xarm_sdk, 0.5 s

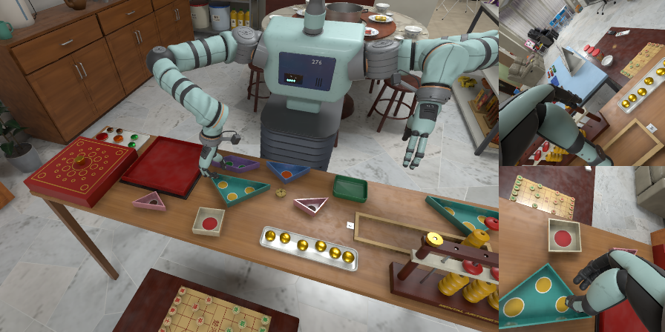R 496 -178 125, -37 27 -89, 71 -53 -46, 19, tips 13 23 105, 18 55 106, 3 55 105. L 451 302 302, 0 0 -100, -100 0 0, 81, tips 13 10 103, 18 -89 104, 3 -90 105. Base. Camera 1030 103 727, -68 -23 -70, -31 95 -1
right.set_servo_cartesian([495.8, -178.4, 125.4, -152.8, -0.1, 53.4])
right.set_gripper_position(200)
right.move_thumb(12.8, 23.3, 104.6)
right.move_index(17.7, 54.6, 105.6)
right.move_middle(3.5, 55.1, 105.4)
left.set_servo_cartesian([450.6, 301.7, 301.8, 179.9, -0.1, -89.9])
left.set_gripper_position(850)
left.move_thumb(12.7, 10.3, 103.3)
left.move_index(17.8, -89.0, 104.3)
left.move_middle(3.4, -89.5, 105.2)
base.move(0.0, 0.0, 0.0)

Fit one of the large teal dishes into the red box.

right.set_servo_cartesian([502.5, -184.4, 80.9, -148.7, -0.1, 47.3])
right.set_gripper_position(199)
right.move_thumb(12.7, 23.2, 104.6)
right.move_index(17.7, 54.5, 105.7)
right.move_middle(3.5, 55.3, 105.5)
left.set_servo_cartesian([450.9, 301.7, 301.2, 179.9, 0.0, -89.9])
base.move(0.1, 0.1, 0.0)
